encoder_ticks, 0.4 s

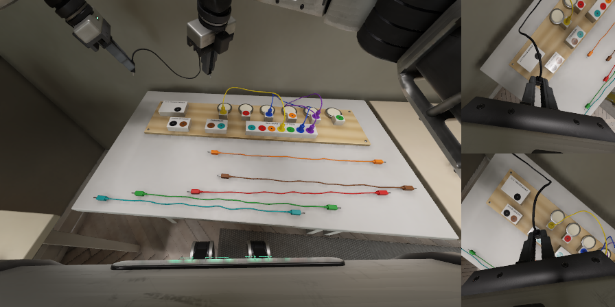R joints 102 2 -94 58 95 -74 10, 578 57 244, 28 21 -93, 72 -69 6, 12. L joints 99 40 -91 50 110 -85 -58, 604 298 242, 15 -33 -93, -93 -37 -2, 12. Torso joints 384. Base. Head -1 55. Camera 112 -1 466, 57 -1 -82, -1 -100 0
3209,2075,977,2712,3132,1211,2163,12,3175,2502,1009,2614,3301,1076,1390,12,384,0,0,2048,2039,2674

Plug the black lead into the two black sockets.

3130,2015,914,2695,2940,1508,2403,0,3031,2521,1124,2553,3415,1238,1316,0,384,0,0,2048,2039,2674
